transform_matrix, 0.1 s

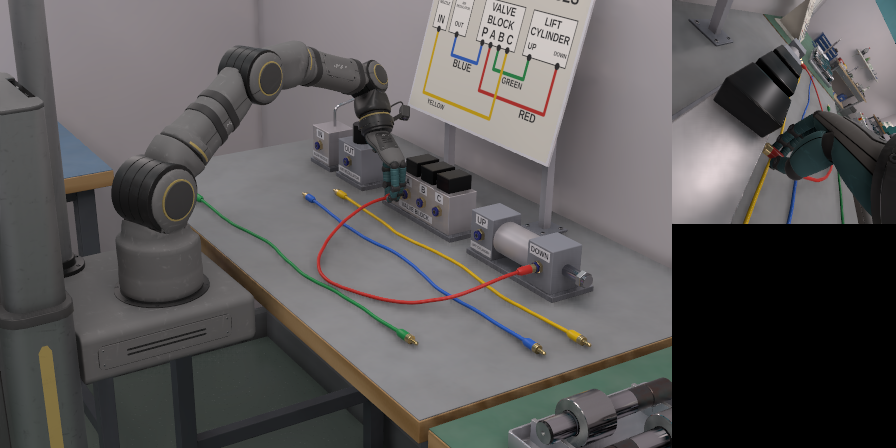R 542 78 914, -3 1 -100, -18 -98 0, 6, tips 11 29 104, 20 48 106, 5 48 106. Base. Camera -477 -1464 1617, 47 80 -38, 86 -51 -1
matrix: 0.984 -0.175 -0.033 0.542 -0.175 -0.985 0.005 0.078 -0.033 0.001 -0.999 0.914; gripper: 0.006; thumb: 0.011 0.029 0.104; index: 0.020 0.048 0.106; middle: 0.005 0.048 0.106
base: 0.000 0.000 0.000

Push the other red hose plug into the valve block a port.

matrix: 0.984 -0.174 -0.029 0.552 -0.174 -0.985 0.006 0.080 -0.029 -0.001 -1.000 0.914; gripper: 0.000; thumb: 0.018 0.067 0.082; index: 0.015 0.026 0.095; middle: 0.003 0.027 0.093
